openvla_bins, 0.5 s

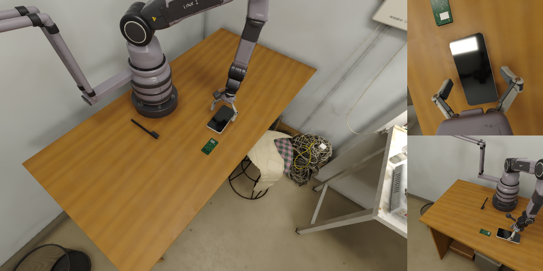R 81 -89 811, -22 74 64, -83 -48 27, 92. Camera 648, 6 -55 -84

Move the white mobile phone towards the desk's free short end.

133 131 130 128 126 127 255
